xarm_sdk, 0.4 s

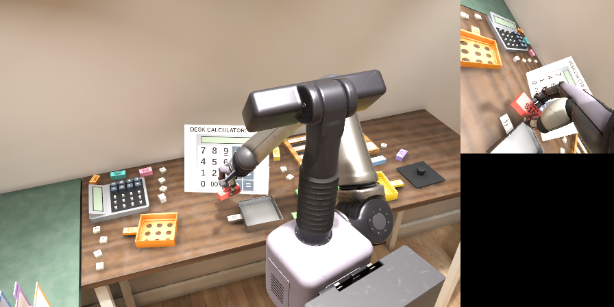R 505 -68 155, 0 0 -100, 100 1 0, 22, tips 13 23 104, 20 57 106, 5 57 105, -8 36 46. Base. Camera -356 388 995, 71 -39 -59, -51 -86 -5
arm.set_servo_cartesian([504.8, -68.3, 154.5, -180.0, -0.1, 90.7])
arm.set_gripper_position(227)
arm.move_thumb(12.8, 22.6, 104.2)
arm.move_index(19.6, 56.7, 105.6)
arm.move_middle(5.4, 56.7, 105.0)
arm.move_ring(-8.3, 35.9, 46.5)
base.move(0.0, 0.0, 0.0)

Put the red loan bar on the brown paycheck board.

arm.set_servo_cartesian([505.1, -69.7, 143.4, -180.1, 0.0, 89.9])
arm.set_gripper_position(74)
arm.move_thumb(13.7, 33.6, 101.6)
arm.move_index(18.9, 50.9, 104.3)
arm.move_middle(5.2, 51.5, 103.4)
arm.move_ring(-8.2, 35.5, 46.8)
